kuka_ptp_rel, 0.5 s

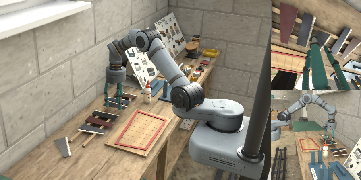R joints -18 42 47 76 -16 67 -110, 618 -124 55, 0 4 -100, 91 -41 -2, 65. Torso joints 724. Base. Camera -41 1135 855, 36 -82 -45, -91 -41 3

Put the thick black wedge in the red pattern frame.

PTP_REL {A1 -16.47, A2 14.82, A3 -9.95, A4 20.44, A5 4.44, A6 -11.69, A7 3.68}
GRIP(59.1)
